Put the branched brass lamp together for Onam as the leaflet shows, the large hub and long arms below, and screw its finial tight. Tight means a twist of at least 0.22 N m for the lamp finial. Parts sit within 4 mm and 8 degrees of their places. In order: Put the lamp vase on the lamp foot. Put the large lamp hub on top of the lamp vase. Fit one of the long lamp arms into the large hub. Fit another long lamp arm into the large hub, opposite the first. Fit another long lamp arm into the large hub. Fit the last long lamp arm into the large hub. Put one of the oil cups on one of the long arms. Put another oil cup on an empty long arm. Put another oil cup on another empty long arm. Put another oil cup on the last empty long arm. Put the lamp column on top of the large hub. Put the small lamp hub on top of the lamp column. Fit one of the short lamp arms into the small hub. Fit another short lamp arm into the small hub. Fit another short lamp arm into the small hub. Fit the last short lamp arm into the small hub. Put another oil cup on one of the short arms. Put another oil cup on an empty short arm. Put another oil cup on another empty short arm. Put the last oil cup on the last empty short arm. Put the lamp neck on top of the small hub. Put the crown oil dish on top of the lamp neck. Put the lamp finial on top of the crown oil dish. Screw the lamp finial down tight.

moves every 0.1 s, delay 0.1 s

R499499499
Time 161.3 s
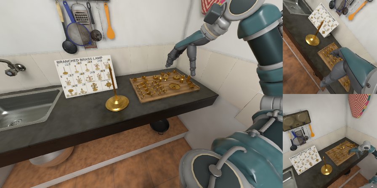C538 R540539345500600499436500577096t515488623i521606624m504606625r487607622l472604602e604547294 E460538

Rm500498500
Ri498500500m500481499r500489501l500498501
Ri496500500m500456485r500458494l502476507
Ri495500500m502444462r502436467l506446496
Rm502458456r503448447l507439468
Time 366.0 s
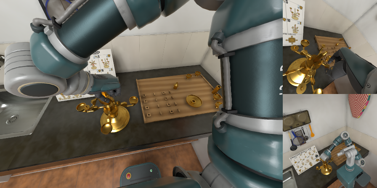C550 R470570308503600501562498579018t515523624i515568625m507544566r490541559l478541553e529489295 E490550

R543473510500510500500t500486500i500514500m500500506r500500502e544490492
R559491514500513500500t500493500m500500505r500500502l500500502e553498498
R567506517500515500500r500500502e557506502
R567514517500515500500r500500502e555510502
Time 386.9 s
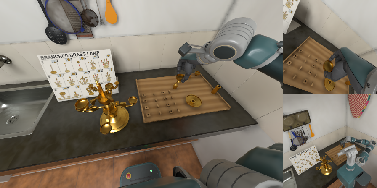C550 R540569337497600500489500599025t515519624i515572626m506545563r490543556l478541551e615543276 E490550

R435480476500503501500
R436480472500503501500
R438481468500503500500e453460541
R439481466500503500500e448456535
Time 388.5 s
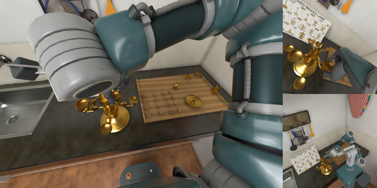C550 R476563303496600502500498600025t515519624i515572626m506545563r490543556l478541551e553506309 E490550

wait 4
R500500498
hold
hold
R499500498
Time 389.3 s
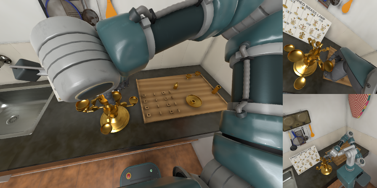C550 R476564303496600502500498600025t515519624i515572626m506545563r490543556l478541551e553506309 E490550

hold
Rt502517497
hold
R499500498
R499502498500501499500
R499504498
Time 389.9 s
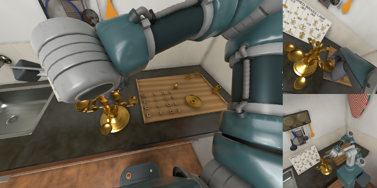C550 R476564303496600501500499600025t515519624i515572626m506545563r490543556l478541551e552506309 E490550

R498506498
R499506498
R499506499
R499505499
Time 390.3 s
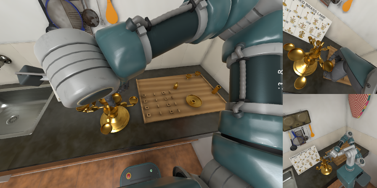C550 R476566303497600501501499600025t515519624i515572626m506545563r490543556l478541551e552506310 E490550

R499506499
R499504498
hold
hold
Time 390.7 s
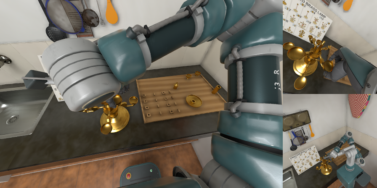C550 R476568303497600502500498600025t515519624i515571625m506545563r490543556l478541551e551507310 E490550

Rt501509499i501491498
Rt499500500i500499500
R499500499500500501500t500499500i500501500
Rt500499500i500502500
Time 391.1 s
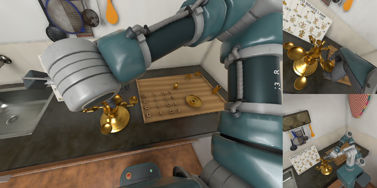C550 R476568303497600502500498600027t515517624i515573626m506545563r490543556l478541551e551507310 E490550

R499499499t500499500i500502500
R499497499t500498500i500503500
R499491499t500492500i500509500m500499504r500498503l500499502
R501484500500500499500t500490500i500511500m500498507r500499503l500498505
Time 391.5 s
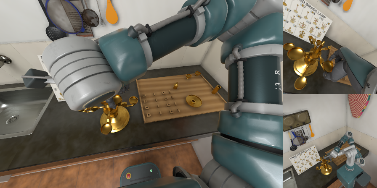C550 R475567303496600501500499600030t515515624i515575626m506545563r490543556l478541551e552507310 E490550

R512475508500502499500t500493500m500498507r500498507
R525470518500504501500t500498500m500500506r500500504e540498488
R540480529500506502500m500500504r500499502l500500502
R551496537500506502500m500500503r500500502
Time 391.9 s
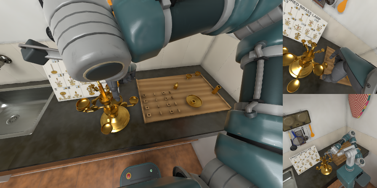C550 R485557310495600501505499600042t515508624i515585626m506544572r490541562l478539556e566507306 E490550

R555511541500507502500m500500502l501500502
R554516541500508503500r500500502
R553519540501508503500r500500502l501500502
R553519539501508503500e552536473
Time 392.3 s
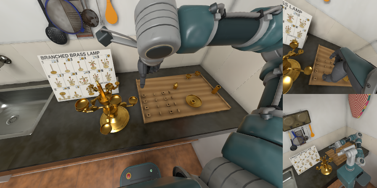C550 R507563327491600502515500599042t515508625i515585626m506544574r490541564l479539559e590522300 E490550

R553520539501508503500
R553520540501509503500r500499501
R553520540501509502500
R553519541502509502500
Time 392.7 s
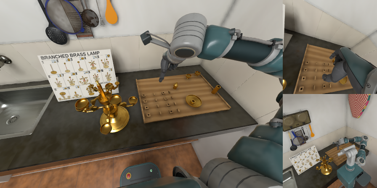C550 R526570342487599503526500597042t515508625i515585626m506544574r490540566l479539559e603533292 E490550

R553519540502509503500
R553520540502509503500e517517477
R554520540502509503500
R553519541502510503500
